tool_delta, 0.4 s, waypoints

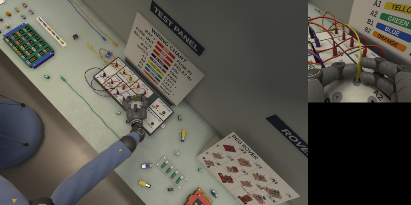R 81 1213 412, -1 42 91, 100 -8 5, 3, tips 0 -15 159, 15 10 160, -15 11 160. Base. Camera 1277, 14 94 30, 99 -15 0

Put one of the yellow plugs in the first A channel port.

R493500488500499500497t500505498i500497499m500497498 B500500500
